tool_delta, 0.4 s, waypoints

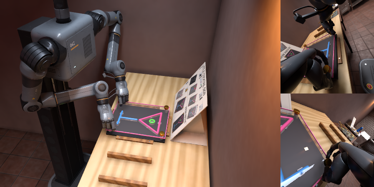R -151 967 1009, 1 100 1, 28 1 -96, 13, tips 16 26 107, 26 67 110, 6 44 68, -13 41 60. L -106 969 1223, 0 100 0, -32 0 95, 14, tips 17 -25 107, 26 -66 108, 6 -44 69, -13 -40 62. Base. Camera 1006, 1 59 81, 100 -1 0

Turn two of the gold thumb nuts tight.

R501501500500500488504t501498500i500503499m500500505r500499505 L500499500500500489503t500503500i500498500m500500500r500500500 B500500500
